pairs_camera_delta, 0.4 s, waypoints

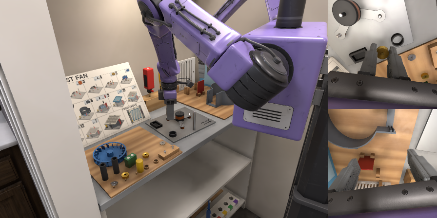R 224 -192 1170, 5 90 44, -55 39 -74, 94. L 27 26 938, 4 90 43, 6 43 -90, 24. Base. Camera 522, -5 -90 -44

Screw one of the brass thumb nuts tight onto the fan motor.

R: position x=+0 y=+0 z=+0 | L: position x=+71 y=-55 z=+70 rotation rx=-0.1 ry=-9.0 rz=-4.2 grip=-24 | base forward=+0 left=+0 turn_left=+0.0
